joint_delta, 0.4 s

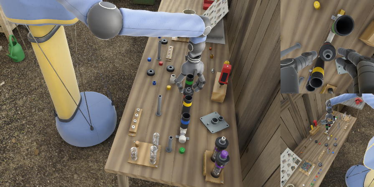R joints 86 47 -103 86 -74 -2 111, 829 -393 160, 1 0 -100, 95 31 1, 55, tips 0 -40 177, 15 37 178, -15 37 178. Torso joints 866. Base. Camera 720 -1337 1019, -11 70 -70, 99 16 0

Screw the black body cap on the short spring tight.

R531494458503515522051499t500500500i500501501m500500500 T503 B500500500
